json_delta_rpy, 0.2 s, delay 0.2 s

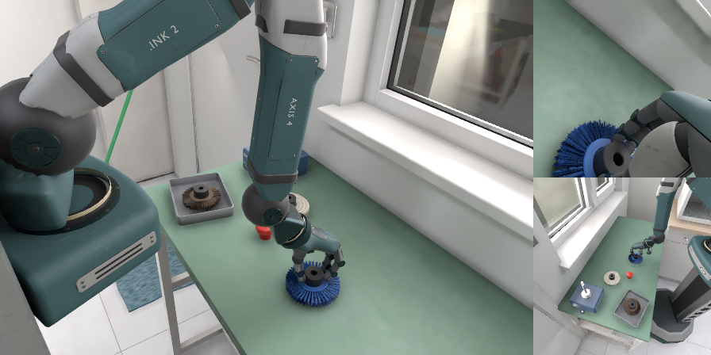R 390 -212 40, 0 0 -100, 82 -57 0, 33, tips 15 21 125, 21 69 126, 4 69 126. Camera -122 -455 625, 68 49 -55, 60 -80 3

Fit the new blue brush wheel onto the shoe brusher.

{"arm": {"position": {"x": 0.1, "y": 0.1, "z": 14.8}, "grip": 0.15, "thumb": {"thumb_x": 1.9, "thumb_y": 19.3, "thumb_z": -7.8}, "index": {"index_x": -0.5, "index_y": -12.3, "index_z": -4.2}, "middle": {"middle_x": 0.0, "middle_y": -6.4, "middle_z": -2.2}}}
